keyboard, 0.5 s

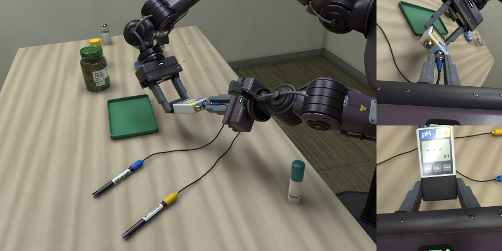R -56 476 846, 44 70 -56, -73 -9 -68, 54. L 35 443 775, -67 33 67, 39 -61 69, 14. Camera 565, -3 54 84, 100 5 0

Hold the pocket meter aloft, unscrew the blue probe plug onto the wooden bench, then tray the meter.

R> x10 L> s1 i33 q17 l33 x14
